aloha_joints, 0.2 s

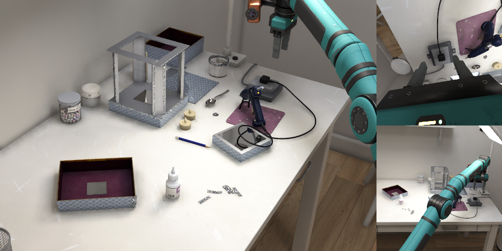R joints 42 48 29 0 102 -42, 809 -671 929, 0 1 -100, 0 100 1, 65. Camera 263 940 1714, 40 -74 -54, -87 -50 4
[0.733, 0.845, 0.514, 0.005, 1.779, -0.735, 0.59]

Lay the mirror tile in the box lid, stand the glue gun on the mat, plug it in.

done
